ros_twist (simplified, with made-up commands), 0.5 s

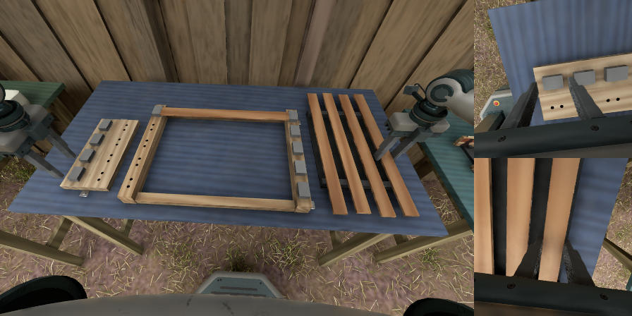R 559 -459 26, 0 0 -100, -1 -100 0, 38. L 443 524 75, 0 0 -100, 100 -1 0, 58. Base. Head 3 54. Camera 127 4 576, 59 3 -81, 5 -100 0

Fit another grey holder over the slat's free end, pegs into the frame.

right_twist: {linear: {x: -0.002, y: 0.013, z: 0.074}, angular: {x: 0.00, y: 0.01, z: 0.02}}
right_gripper: {position: 0.000}
left_twist: {linear: {x: -0.002, y: -0.004, z: -0.058}, angular: {x: 0.00, y: 0.00, z: 0.00}}
left_gripper: {position: 0.058}
cmd_vel: {linear: {x: 0.000, y: 0.000}, angular: {z: 0.000}}
head: {pan: 0.00, tilt: 0.00}
